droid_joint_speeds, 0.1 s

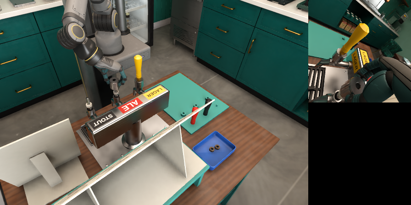R joints 48 20 8 97 36 71 -104, 420 -181 255, -4 2 -100, 65 76 -1, 29, tips 13 15 104, 20 57 105, 5 56 105. Torso joints 554. Base. Camera 968 -458 747, -54 46 -71, 63 77 2

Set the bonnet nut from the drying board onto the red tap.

[0.00, 0.00, 0.00, 0.05, 0.01, -0.04, -0.03, 0.83, 0.000, 0.000, 0.000, 0.000, 0.000, 0.000, 0.000, 0.000, 0.000, 0.000, 0.000, 0.000, 0.00]
